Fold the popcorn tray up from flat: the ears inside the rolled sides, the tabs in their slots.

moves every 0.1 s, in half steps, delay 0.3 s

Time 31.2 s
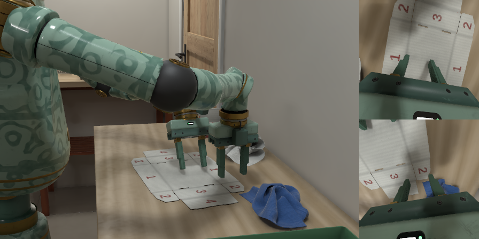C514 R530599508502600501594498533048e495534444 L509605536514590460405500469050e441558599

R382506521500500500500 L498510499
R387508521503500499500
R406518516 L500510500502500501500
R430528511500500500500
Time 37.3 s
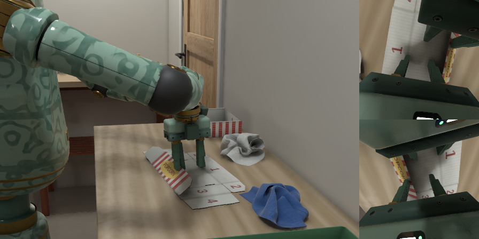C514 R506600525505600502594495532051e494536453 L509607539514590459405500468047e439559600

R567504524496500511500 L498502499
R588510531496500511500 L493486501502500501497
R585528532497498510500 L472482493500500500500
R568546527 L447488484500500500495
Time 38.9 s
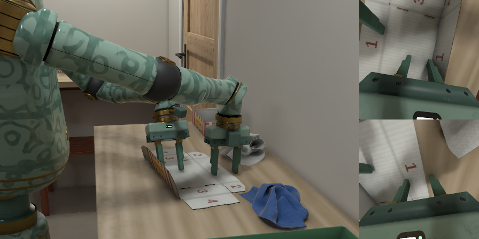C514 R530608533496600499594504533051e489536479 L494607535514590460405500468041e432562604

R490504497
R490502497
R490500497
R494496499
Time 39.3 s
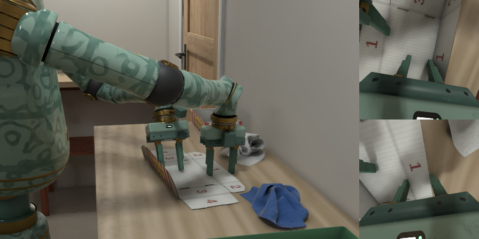C514 R528608532497600499594503533053e490538474 L494607535513590459405500468041e432562604

R499498502
R505500503
R505504503
R505508503
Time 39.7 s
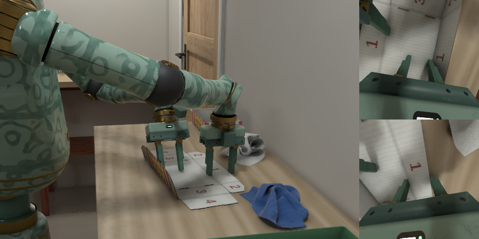C514 R528608532497600499594503533053e490537474 L494607535513590459405500468040e432562604

R498508499
R489504496
R490504494
R491502495
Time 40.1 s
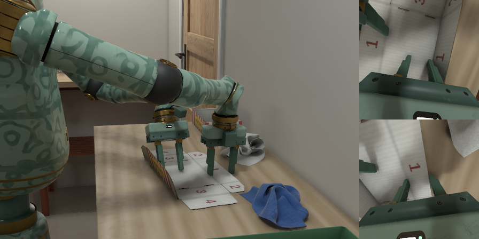C514 R528608532496600499594505533050e489537476 L494607535514590459405500468040e432562604

R492498498
R492496498
R492492498
R490486497
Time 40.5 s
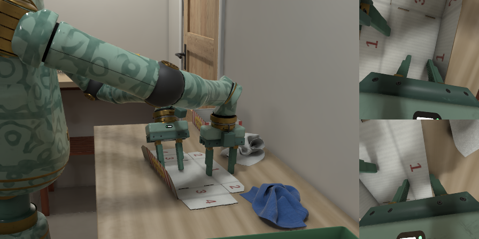C514 R527608532497600499594503533053e490538474 L494607535513590459405500468040e432562604

R489480496
R485478494
R482476495
R479478493
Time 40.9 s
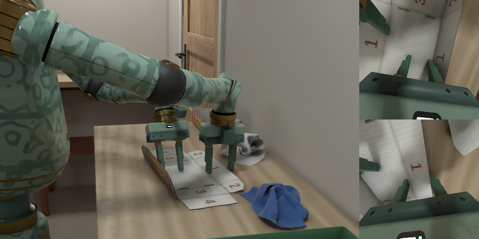C514 R527606532497600499595503532053e491537472 L494607535513590459405500468040e432562604

R477482492
R475488491
R467494488
R462500486
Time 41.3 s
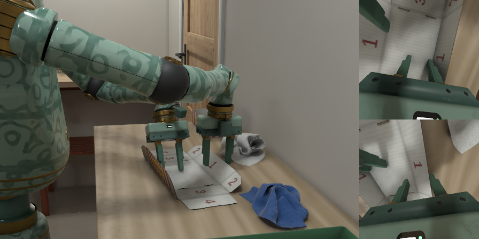C514 R525600531497600499595503532053e493535468 L494607534513590459405500468040e432562604

R459504484
R457508483
R459512484
R460518485
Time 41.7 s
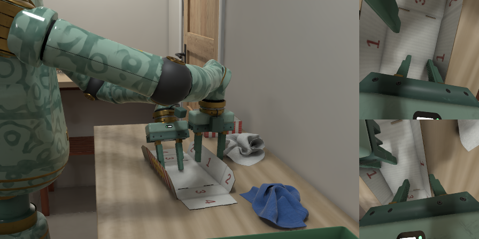C514 R518598529497600499594503533052e494535463 L494607534513590459405500468040e432562604

R466524487
R475522491
R487514495
hold
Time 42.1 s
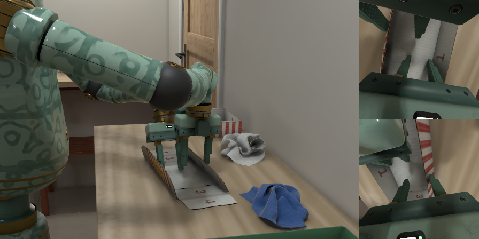C514 R509600526496600499594504533052e494537457 L494607534513590459405500468040e432562604

hold
R495506497
hold
hold
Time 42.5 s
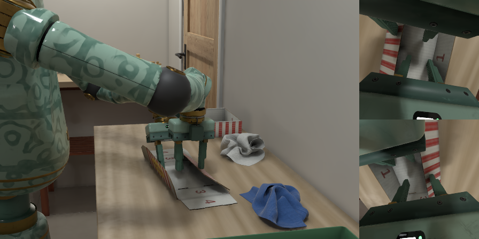C514 R507602525497600499594503533052e493538455 L494607534513590459405500468040e432562604

hold
hold
hold
hold
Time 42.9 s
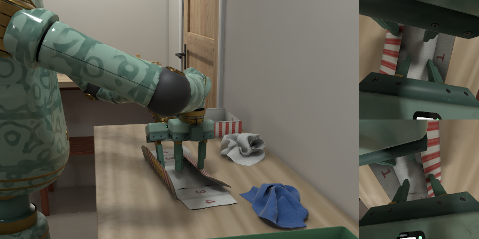C514 R506602525497600499594503533052e493538455 L494607534513590459405500468040e432562604

hold
hold
hold
hold
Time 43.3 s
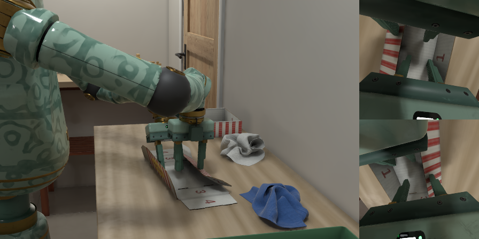C514 R506602525497600499594503533052e493538455 L494607534513590459405500468040e432562604

hold
hold
hold
hold
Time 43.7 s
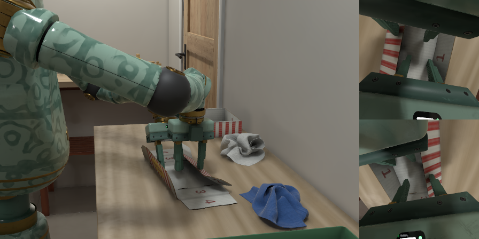C514 R506602525497600499594504533052e493538455 L494607534513590459405500468040e432562604

R498492499
R498478499
R501464498
R504460498499500502491
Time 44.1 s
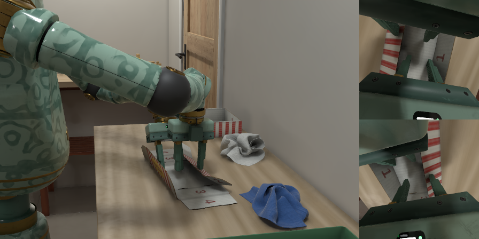C514 R506602525496600499594504533052e493538455 L494607534513590459405500468040e432562604

R509466496501500503500
R520478493505500503486 L503518499
R545488482514500503500 L502502501
R567492471520502505488 L504486505
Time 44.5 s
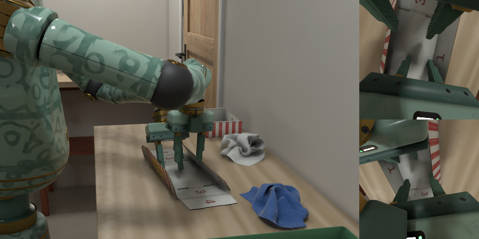C514 R506595524496600499594504533042e495534455 L494607534513590459405500468040e432562604

R581496463527502506500 L514482508
R587496460529502505491 L523486508500502500526
R590500459529502505500 L525494509
R589500461529504505495 L525498509500502500540
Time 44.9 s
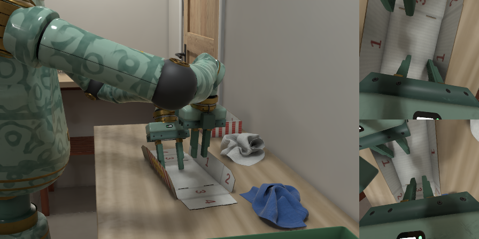C514 R515592521493599508594504533016e495534448 L495607535513591460405500468041e433562605

R569502468523504504500 L517508507501502498527
R547500478515502502500 L506518501
R521500491508500502500 L499520497
L498518496
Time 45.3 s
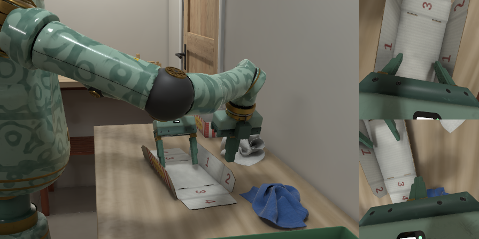C514 R533591512489595529595501532000e494536440 L500605537513591460405499469085e436560604

L498514499
hold
hold
R495528497
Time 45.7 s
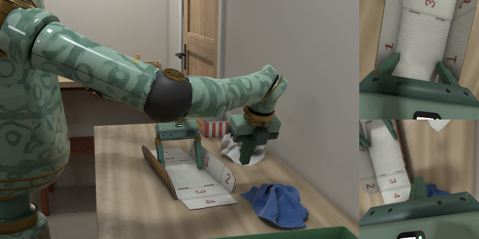C514 R540591509488592536595501531000e493537441 L501607537513591460405500470094e436561603

R490554497
R492560498
R495548497
R478530490
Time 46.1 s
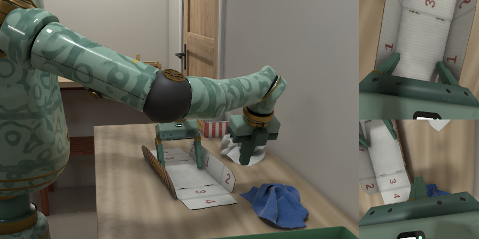C514 R539593509488593536595500531000e493538441 L501607537513590459405500470094e436561603

R461512480
R455502474e486502444
R457500478
R454500488
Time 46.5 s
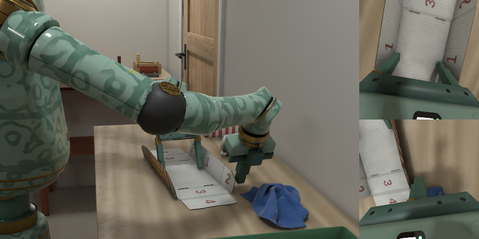C514 R536604508488593536595500531000e490543440 L501607537513590459405500470094e436561603

R447500500
R446500518
R450500536
R464500547
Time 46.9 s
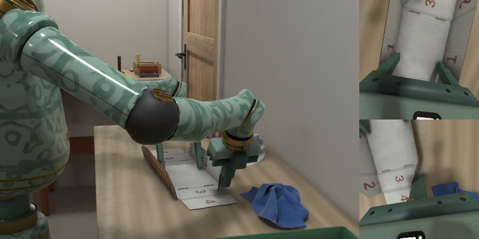C514 R527604504488593536595500531000e487544429 L501607537513590459405500470094e436560603

R480500548
R497498549
R508498551
R517500547
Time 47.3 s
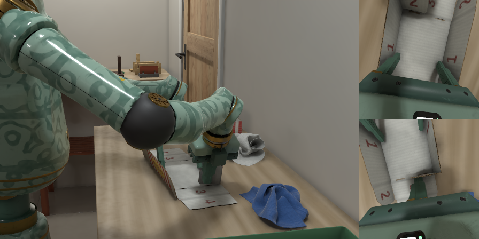C514 R516604510488593536595500531000e486545429 L501607537513590459405500470094e436560603

R523500536
R518498522501500498500
R508494507
R501484498
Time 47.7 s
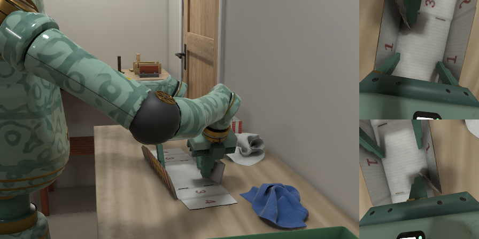C514 R517604521488593536595501531000e488546439 L501607537513590459405500470094e436560603

R496468495
R486450488
R474444476
R453458453
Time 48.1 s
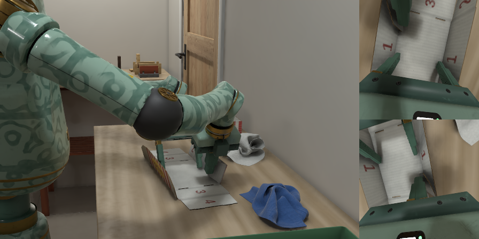C514 R519602523488593536595500531000e489545442 L501607537513590459405500470094e436560603

R433480432
R420494418
R416500413
R417504416
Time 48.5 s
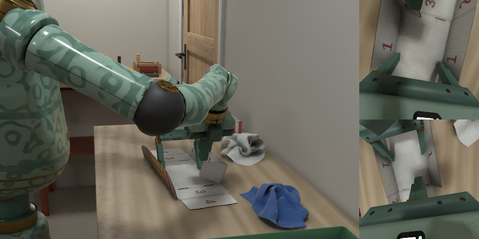C514 R514592518489593536595499531000e490541432 L501607537513590459405500470094e436560603

R423512424
R444536445
R464556466
R484556484
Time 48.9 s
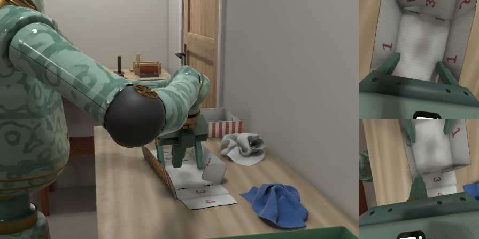C514 R496591501489593536595499531000e481539412 L501607537513590459405500470094e436560603

R500544496
R525524505
R548508509
R555500508
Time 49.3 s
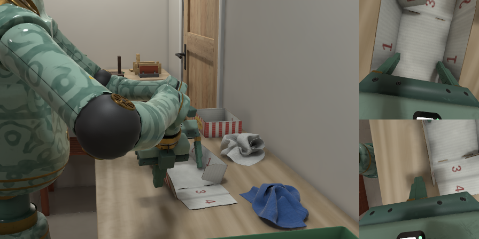C514 R488601492489593536595499531000e474541404 L501607537513590459405500470094e436560603

R548500509
R546500517
R546500533
R534500549
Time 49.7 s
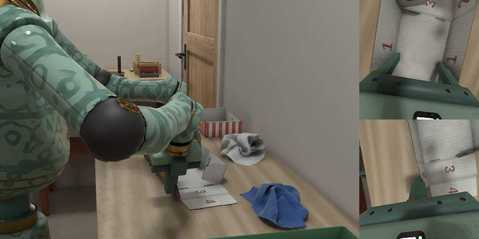C514 R496604494488593536595500531000e476543408 L501607537513590459405500470094e436560603

R519500559
R502500557
R490498550
R474498543
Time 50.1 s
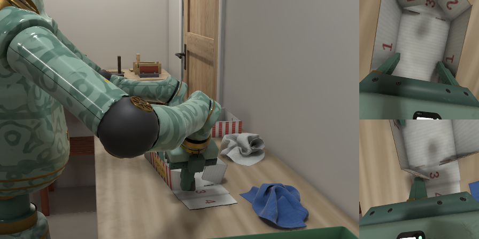C514 R504604500488593536595500531000e481544416 L501607537513590459405500470094e436560603

R463498537
R458500525
R460502514
R475500507
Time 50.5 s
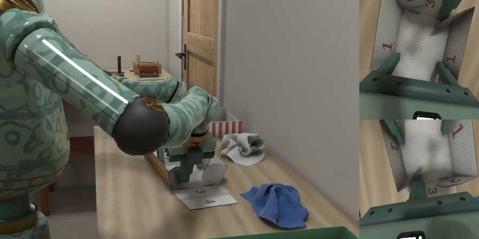C514 R502604511488593536595500531000e484546424 L501607537513590459405500470094e436560603

hold
hold
hold
R500500500
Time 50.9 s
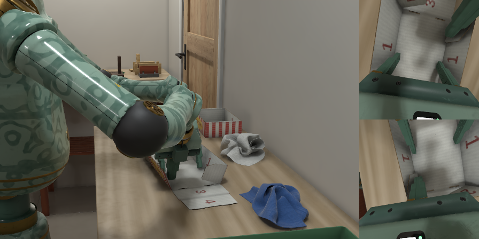C514 R495604515489593536595500531000e483548426 L501607537513590459405500470094e436560603

hold
R499500502
hold
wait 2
R503500511
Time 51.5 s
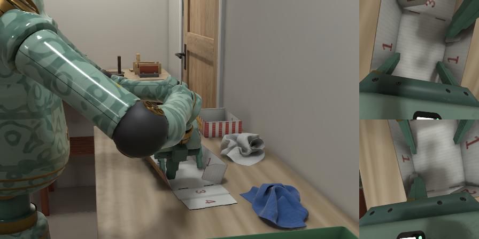C514 R495604515488593536595500531000e483548426 L501607537513590459405500470094e436560603

R506500522500500500510
R510500535500500500506
R511500545500500500514
R516500541502500501500
